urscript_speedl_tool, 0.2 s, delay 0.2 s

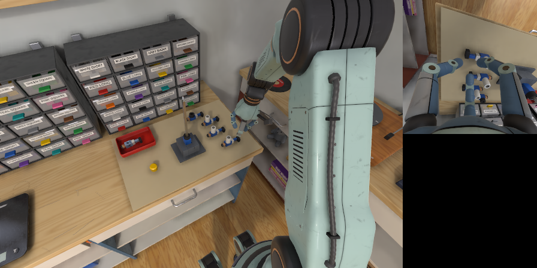R 159 608 507, -11 99 -5, -97 -12 -21, 32, tips 0 -24 147, 20 12 147, -21 12 146. Base. Head -28 52. Camera 693, 0 78 62, 100 0 0

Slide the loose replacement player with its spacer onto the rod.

speedl(in_tool([0.000, -0.003, 0.020, 0.00, 0.00, 0.00]), a=5)
rq_move(198)
set_thumb([0.000, 0.000, 0.000])
set_index([0.000, 0.000, 0.000])
set_middle([0.000, 0.000, 0.000])
set_base([0.000, 0.000, 0.00])
set_head([0.00, 0.00])
